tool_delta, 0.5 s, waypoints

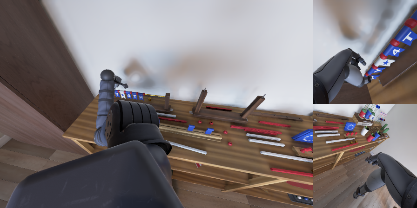R 502 310 -112, 0 100 0, 94 0 34, 96, tips 15 -12 123, 21 106 124, 4 106 125, -13 107 122, -28 104 102. L -304 478 629, -41 90 15, -25 5 -97, 21, tips 15 -21 125, 15 -72 125, 7 -42 70, -10 -39 62, -21 -40 57. Base. Head 70 46. Camera 1487, 0 72 70, 100 0 0

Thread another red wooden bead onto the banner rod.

R500500500 L674510400497519537501t499500499i500500500m499498504r500499503l500500502 B500500500 E499500
